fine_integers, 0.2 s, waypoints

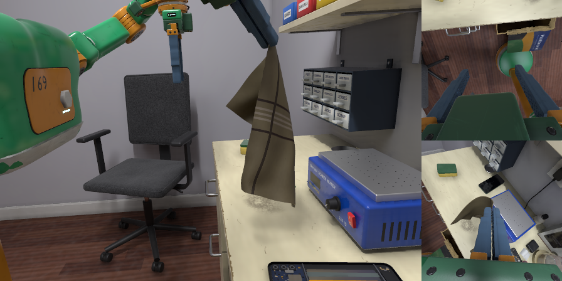R 463 -4 1048, 56 53 -64, 77 -61 17, 2. L 308 230 991, 0 0 -100, 0 -100 0, 80. Camera 362 -443 1017, 2 96 -26, 100 -3 -6
46277,-351,104833,-23466,-12475,-11961,177,30831,22986,99051,31395,-4,-28,8000

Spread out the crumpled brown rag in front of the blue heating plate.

46296,-367,104751,-23478,-12477,-11973,0,30842,22979,99049,31390,-3,-43,8000
